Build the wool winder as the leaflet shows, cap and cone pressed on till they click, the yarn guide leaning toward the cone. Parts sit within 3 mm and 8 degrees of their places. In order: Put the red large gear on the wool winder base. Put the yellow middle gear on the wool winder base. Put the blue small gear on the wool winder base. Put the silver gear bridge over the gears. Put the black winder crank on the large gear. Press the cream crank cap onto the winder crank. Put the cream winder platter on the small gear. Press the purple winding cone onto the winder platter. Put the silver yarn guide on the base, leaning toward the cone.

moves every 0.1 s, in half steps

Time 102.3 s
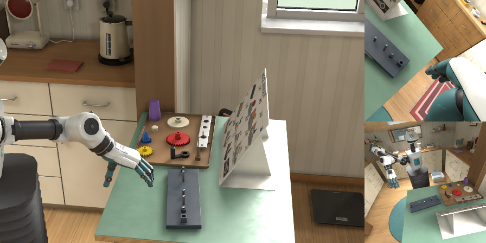C530 R462722559500600500598500520096t515488623i521606624m504606625r487607622l472604602e367659517

R497502501
Rm500498500
Ri498500500m500481499r500489501l500498501
Ri496500500m500456485r500458494l502476507
Ri495500500m502445462r502437467l506446496
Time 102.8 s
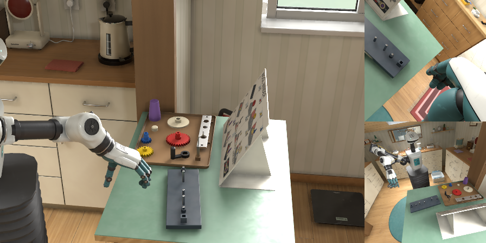C530 R462722559500600500598500520086t515488623i518605624m504572617r487576620l473589608e367659517

Rm502459456r503450448l507439468
Ri498500500m502483469l505462455
Rl501489465
Rm500499494l500500486
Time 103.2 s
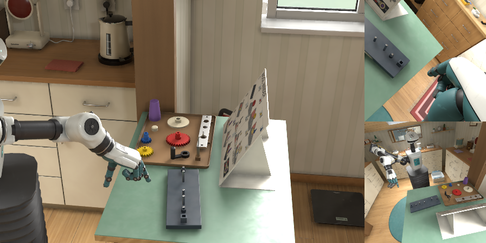C530 R462722559500600500598500520072t515488623i515605624m506544578r490540571l478538564e367659517

Rm500500496r500501495l501500495
R495498503l501501497
R495488503l500501497e493486502
R495476503r500500499l500501499e492470504
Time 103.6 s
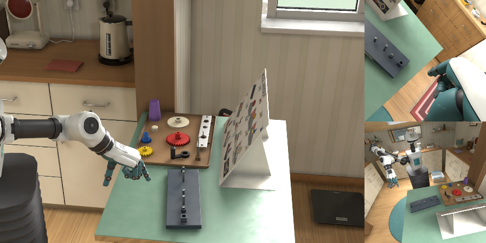C530 R462720559500600500598500520072t515488623i515605624m506544575r490541566l479539560e367658518

R496464501501500498500e494454506
R496458501e494442511
R497450501e492432518
R497444503e492426525
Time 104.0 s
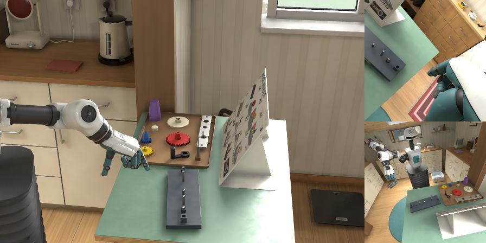C530 R462711559500600501598499520072t515488623i515605624m506544575r490541566l479539560e366647520

R497448503e493430523
R497456501e496440513
R497462501e498446508
R497458501e497444510
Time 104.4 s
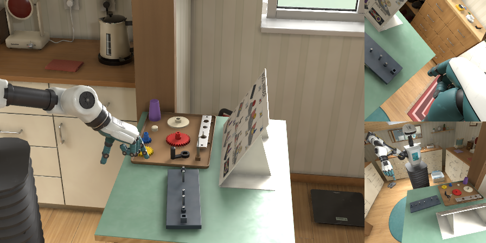C530 R462701559500600501598500520072t515488623i515606624m506544575r490541566l479539560e365634524

R497454501e496442511
R499454504e496442511
R499454504e496442511
R497458501e498446508
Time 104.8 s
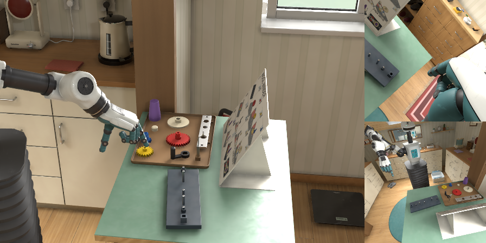C530 R462691559500600501598499520072t515488623i515606624m506544575r490541566l479539560e365622527

R497458501e498448508
R499462502e498450506
R499460502e499448508
R499464502e499452504
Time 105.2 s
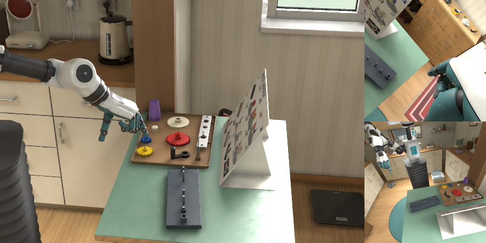C530 R462683559500600501598500520072t515488623i515606624m506544575r490541566l479539560e365612528

R497462503e499452504
R497462503e499452504
R497462501e499454502
R499462502e499454502
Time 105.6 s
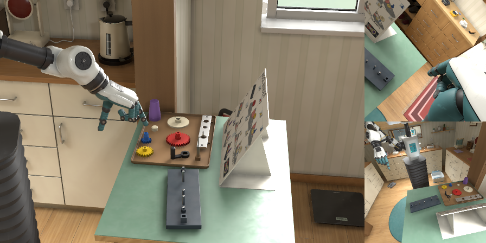C530 R462675559500600501598500520072t515488623i515606624m506544575r490541566l479539560e365603530

R499460502e499452504
R499460504e499452504
R497464503e500456500
R497470501e502462494
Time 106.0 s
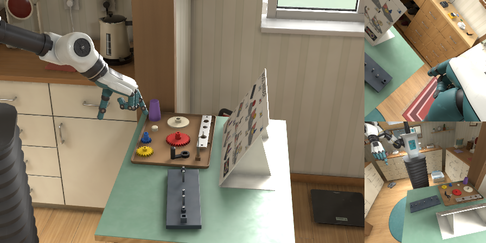C530 R462667559500600500598500520072t515488623i515606624m506544575r490541566l479539560e365594530

R497480501e504470489
R499490502500500500500e503482490
hold
hold
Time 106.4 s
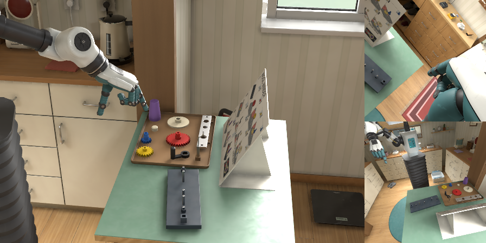C530 R462665559500600500598500520072t515488623i515606624m506544575r490541566l479539560e366590529

hold
hold
hold
hold
B503504501
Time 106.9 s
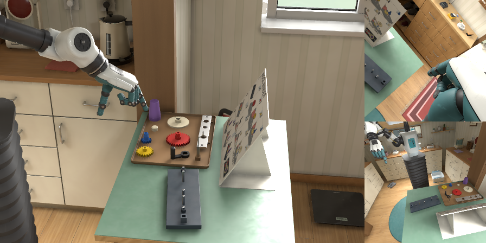C530 R462665559500600501598500520072t515488623i515606624m506544575r490541566l479539560e366590529

B507512503
B511520506
B515528508
B519535510
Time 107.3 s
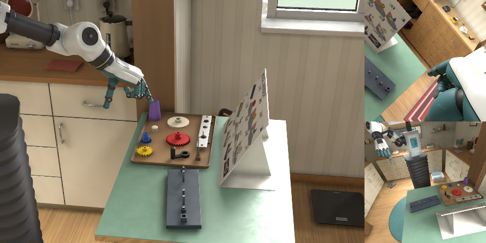C530 R466664572500600501598500522072t515488623i515605624m506544575r490541566l479539560e370589539

B523542512
B527548514
B530554516
R483504455 B531557516
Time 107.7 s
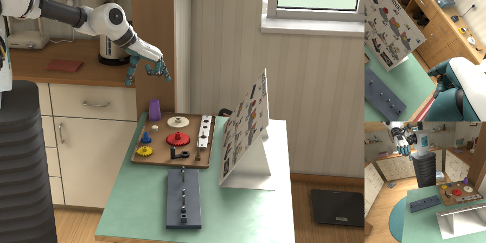C530 R477664605500600499597500526072t515488623i515606624m506544575r490541566l479539560e378594555

B532560517
R482508480 B533561518
R485508494498500504500 B534563519
R506510501 B535564520
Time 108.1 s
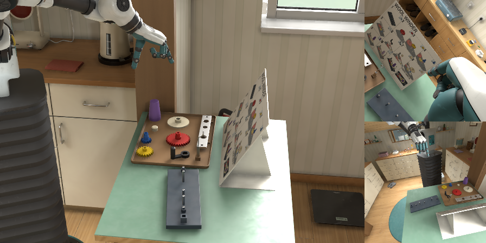C530 R478663635501600501595499531072t515488623i515606624m506544575r490541566l479539560e390595584

R534514507 B535564519
R545514508499500502500 B534562517
R530506503 B532558516
B530553515
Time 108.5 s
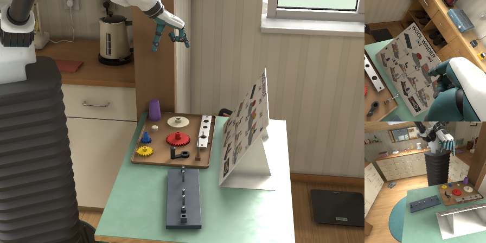C530 R492666673499600499593501536072t515488623i515606624m506544575r490541566l479539560e404593622

R493492492 B527549513
B522543512
B518536510
B516527508
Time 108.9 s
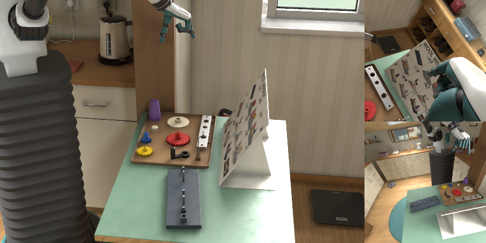C530 R498667694499600501592501539072t515488623i515606624m506544575r490541566l479539560e408592644

B512520506
B507513504
hold
hold
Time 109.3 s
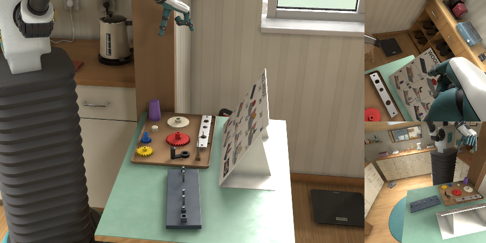C530 R495665703500600499592500540072t515488623i515606624m506544575r490541566l479539560e407590653

hold
hold
hold
hold
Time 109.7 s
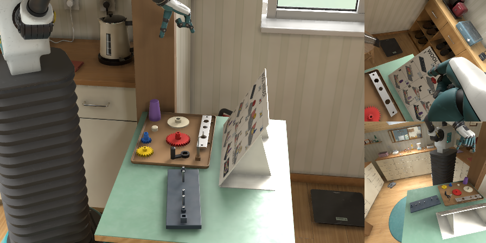C530 R496666701500600500592500540072t515488623i515606624m506544575r490541566l479539560e408589653

hold
hold
hold
hold
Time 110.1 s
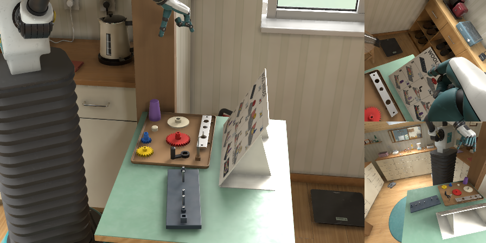C530 R496665702500600500592500540072t515488623i515606624m506544575r490541566l479539560e408589654

hold
E497501
E481506
E451515
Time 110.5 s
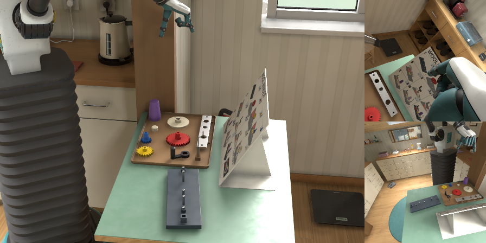C530 R496665702500600500592500540072t515488623i515606624m506544575r490541566l479539560e408589654

E416526
E386535
E367541
E364542
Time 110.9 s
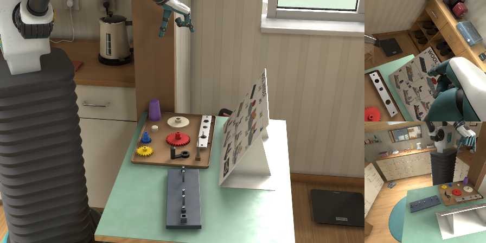C530 R496665702500600500592500540072t515488623i515606624m506544575r490541566l479539560e408589654

E377538
E405529
E441518
hold
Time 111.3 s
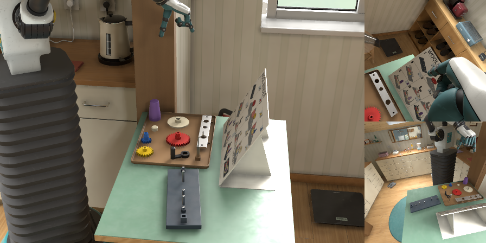C530 R496665702500600500592500540072t515488623i515606624m506544575r490541566l479539560e408589654

hold
hold
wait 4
R499498503
R500502500
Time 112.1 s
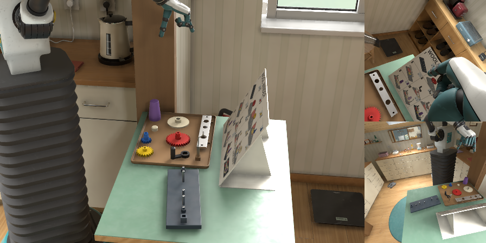C530 R496665702500600500592500540072t515488623i515606624m506544575r490541566l479539560e408589654

R501506497503500501500
R502510495503502503500
R504514490505502502500
R506518489505502502500
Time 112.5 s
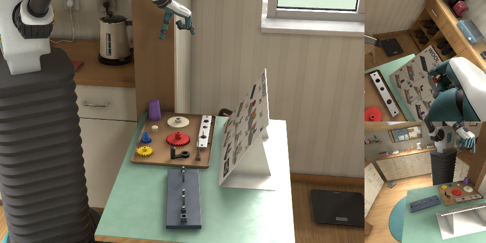C530 R497668700498600502592501539072t515488623i515606624m506544575r490541566l479539560e409592650

R507524486507502501500
R508530484510504502500
R509536481510506502500
R509540481510506502500
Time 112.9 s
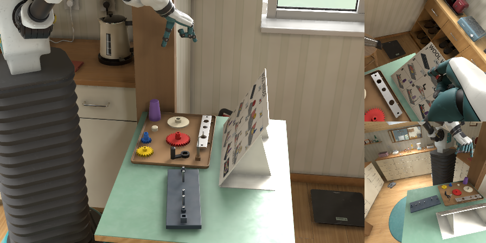C530 R499674697497600508593500537072t515488623i515606624m506544575r490541566l479539560e412602641

R509544481510506504500
R509548481512506504500
R509552481512508504500
R508558482514510503500
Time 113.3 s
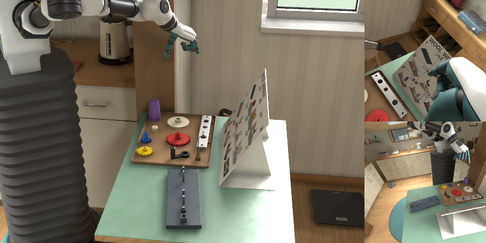C530 R501684693495598517595500533072t515488623i515606624m506544575r490541566l479539560e415617631

R506562482514512503500
R505566485514512503500
R504566488512514504500
R502568488512514504500
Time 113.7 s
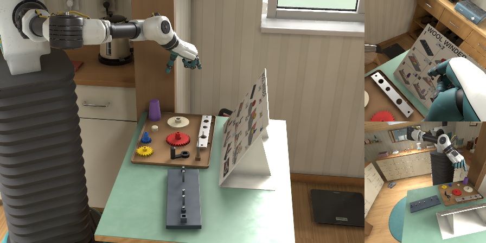C530 R502697690494596527597499525072t515488623i515606624m506544575r490541566l479539560e416637623

R499568492514514503500
R496568495514516503500
R495566498512516502500
R493564499510516502500e485594500
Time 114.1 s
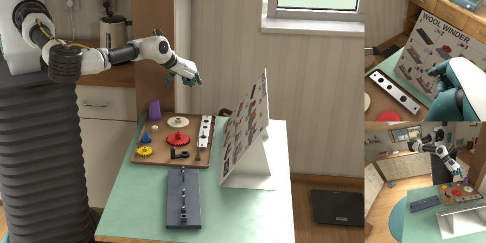C530 R502711688495593536599499514072t515488623i515606624m506544575r490541566l479539560e413660620

R492562501510516504500
R491558504510514504500
R490554506510514502500
R490548506508514503500
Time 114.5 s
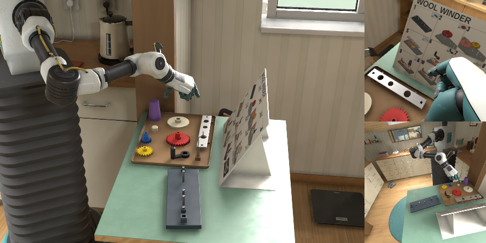C530 R500723688497590543600501504072t515488623i515606624m506544575r490541566l479539560e409677621

R490542506508512503500
R490536506506510504500
R492530506505508502500
R493522505503508501500
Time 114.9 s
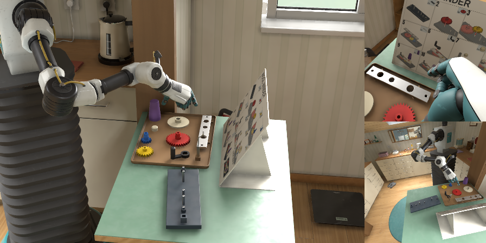C530 R498730689498588548600504497072t515488623i515606624m506544575r490541566l479539560e405688624

R495516504503506501500
R496508506
R498502505
R499498503
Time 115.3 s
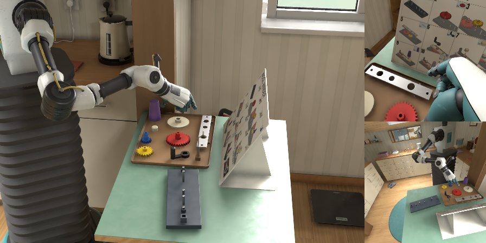C530 R498733690499587549600504494072t515488623i515606624m506544575r490541566l479539560e404692625

hold
hold
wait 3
R500496504
R500494506
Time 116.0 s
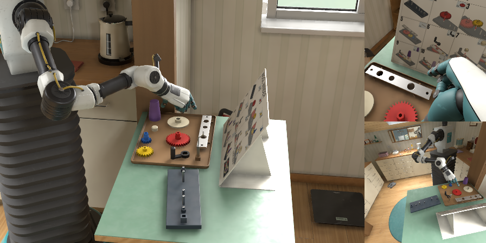C530 R498733690499587549600504494072t515488623i515606624m506544575r490541566l479539560e404692625

hold
hold
hold
R498508505497504499500t500509502i500491502
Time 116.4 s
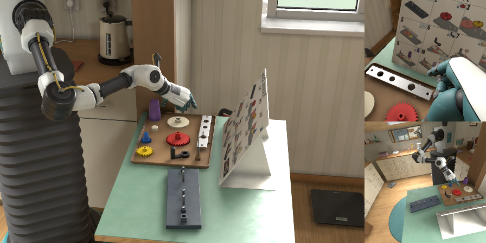C530 R498733690499587548600504494072t515488623i515605624m506544575r490541566l479539560e404692625

R497518508497506497500t500512501i500489501
R495534515494512496500t500512501i500487501
R494542522490518496500t500511500i500489500
R493540535487522495500t500511500i500488500
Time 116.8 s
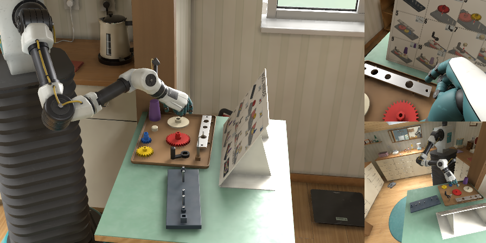C530 R497740693506590544599501485047t515504625i515588626m506544575r490541566l479539560e400707634

R492532544487522495500t500511500i500488500
R494530548490522496500t500511500i500488500
R497536545494518496500t500510500i500489500
R501552530497512497500t500509500i500495500
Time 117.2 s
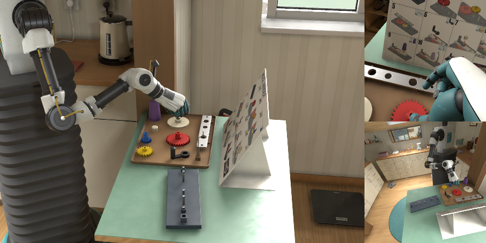C530 R496747701514592538596497472027t515517625i516574626m506544574r490541566l479539560e395728660

R502566514t500501499i500496499
R502564504t501514497i502483496m500500498r500500498l500500498
R498552501t500503499i500496499m500500499r500500499l500500499
R498534501t501518496i501485496m500500498r500500498l500500498
